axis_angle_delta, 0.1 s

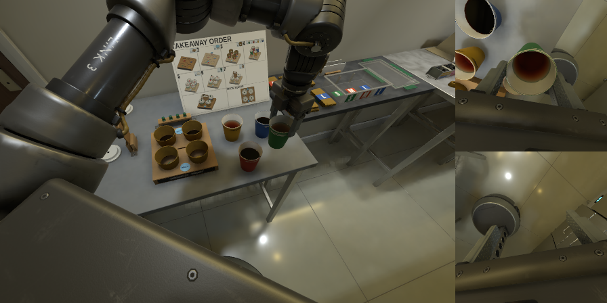R 339 -507 1059, 0 0 -100, 0 -100 0, 110. L 558 33 984, 0 0 -100, -60 -80 0, 76. Base. Head 23 53. Camera 119 27 1378, 56 24 -79, 39 -92 0

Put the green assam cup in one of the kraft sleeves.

right position: 0.0 0.1 0.1; rotation: -0.91 -0.42 0.02 0.1
left position: -2.0 3.8 2.3; rotation: 0.27 0.74 0.62 0.2; gripper: 7.4
base: 0.0 0.0 0.0
